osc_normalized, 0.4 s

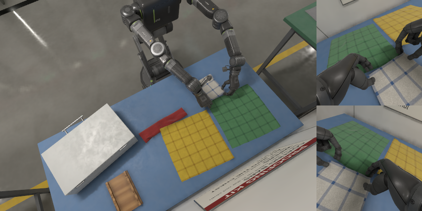R 713 -20 883, -15 33 -93, 99 8 -13, 25, tips 15 27 124, 24 67 125, 6 67 125, -10 41 66, -21 39 60. L 710 128 883, -15 -33 -93, -99 9 13, 25, tips 15 -27 124, 24 -67 125, 6 -67 125, -10 -40 66, -22 -39 59. Base. Camera 1019 -484 2019, -36 13 -92, 48 87 -6

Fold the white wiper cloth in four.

[0.073, -0.003, 0.038, 0.009, -0.137, 0.001, 0.38, -0.001, -0.021, 0.000, 0.000, 0.024, 0.000, 0.000, 0.024, 0.000, 0.000, 0.000, 0.000, 0.000, 0.000, 0.000, 0.071, -0.002, 0.040, -0.004, -0.128, 0.012, 0.38, -0.001, 0.013, -0.001, -0.003, -0.022, -0.003, 0.001, -0.020, 0.001, 0.000, 0.000, 0.000, 0.000, 0.000, 0.000, 0.000, 0.000, 0.000]
